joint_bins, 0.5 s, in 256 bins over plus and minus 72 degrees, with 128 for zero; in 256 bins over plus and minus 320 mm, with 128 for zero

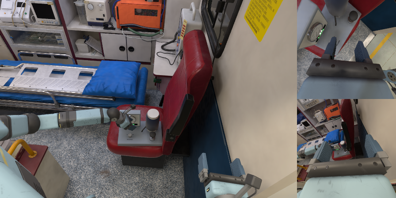R joints 16 20 -11 126 -127 51 -8, 567 -172 678, 71 70 -7, 69 -71 -12, 94. L joints 15 38 -34 86 -143 45 9, 614 351 251, 55 -20 -81, -28 -96 5, 52. Torso joints 355. Camera 239 -200 1205, 46 50 -73, 76 -65 3

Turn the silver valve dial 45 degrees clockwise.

128 128 128 128 128 128 128 255 126 119 129 103 117 123 136 141 128
